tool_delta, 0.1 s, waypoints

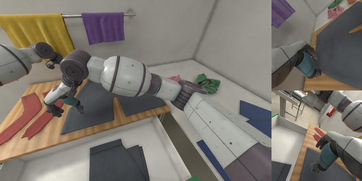R -306 377 269, 0 100 0, -100 0 -10, 75, tips 22 10 153, 30 105 155, 6 106 154. L -405 405 604, -7 99 15, -77 4 -64, 40, tips 22 -28 153, 30 -88 154, 6 -89 155. Base. Head 0 42. Camera 673, 0 67 74, 100 0 0

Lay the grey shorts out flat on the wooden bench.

R502517513499500494475t500513500i500485500m500486500 L490488513499500502499t500500500i500500500m499500499 B499500500 E498500
